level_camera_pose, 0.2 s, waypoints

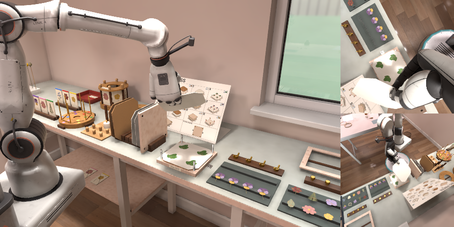R 25 354 999, 22 58 78, 1 80 -60, 0, tips 21 58 176, 24 76 178, 9 64 89, -14 60 80, -31 60 72. Base. Camera 664, -1 39 92, 100 2 0
R506588500522558578501580440000t500500500i500500500m500500500r500500500l500500500 B500500500

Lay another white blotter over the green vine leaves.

R504601494537543582487590458000t501511496i502490496l501500500
